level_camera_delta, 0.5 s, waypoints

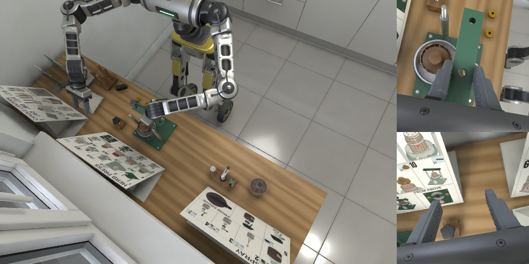R -685 896 486, -29 82 -50, -86 0 51, 62. L -365 933 454, -47 82 32, 56 0 83, 30. Base. Camera 1128, -12 93 35, 99 13 0

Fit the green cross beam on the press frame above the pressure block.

R500500500 L492491484500500500490 B500500500
